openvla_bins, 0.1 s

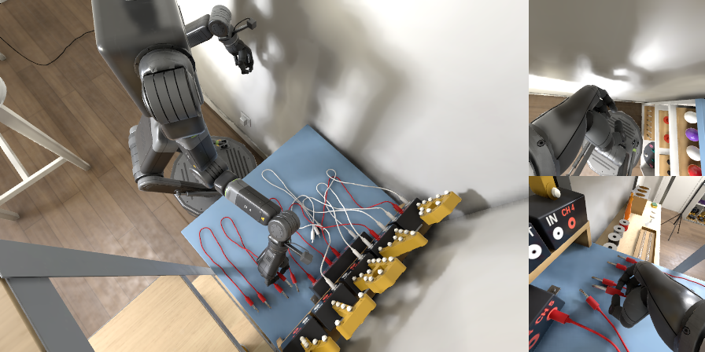R 51 323 850, 32 56 77, -73 66 -18, 1, tips 18 35 106, 19 58 107, 7 45 63, -10 43 56, -22 41 51. L -62 -405 1038, 19 84 51, -31 55 -78, 8, tips 18 -31 106, 18 -63 108, 7 -44 74, -10 -41 66, -21 -39 60. Base. Camera 940, 3 -35 -94

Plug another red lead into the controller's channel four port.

140 121 131 130 131 127 0 128 128 128 128 128 128 128 128 128 128 128 128 128 128 128 128 128 128 128 128 128 21 128 128 128 128 128 128 128 128 128 128 128 128 128 128 128 128 128 128
